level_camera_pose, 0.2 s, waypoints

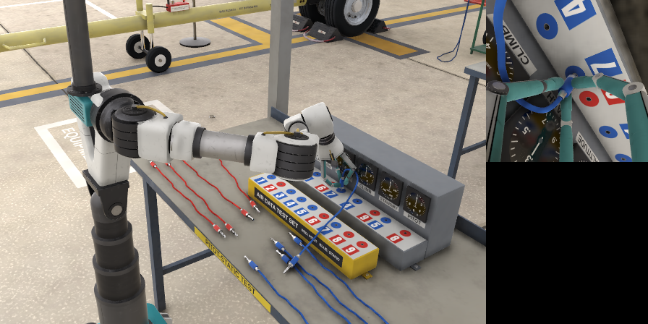R 334 916 1493, 37 90 24, -85 22 48, 11, tips 0 -11 199, 11 7 198, -10 5 199. Base. Camera 1020, 0 49 87, 100 -1 0
R583729623537590524415522548011t500500500i500500500m500500500 B500500500

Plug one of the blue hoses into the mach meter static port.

R584734624537590524415522547032t500526489i467480484m533482483
